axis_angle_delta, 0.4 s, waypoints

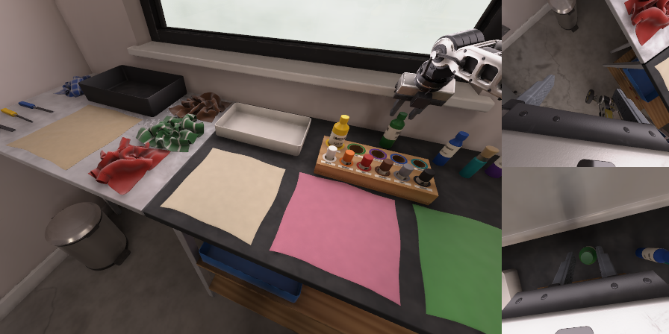R 596 -531 120, 35 -21 -91, -52 -86 0, 39. L 294 441 208, 25 5 -97, 17 -99 0, 110. Base. Head -8 45. Camera 121 -11 437, 70 -10 -71, -14 -99 0

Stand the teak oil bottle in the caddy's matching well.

right position: 0.0 0.0 -0.7; rotation: -0.56 -0.69 -0.46 0.1
left position: 0.0 0.0 0.0
base: 0.0 0.0 0.0
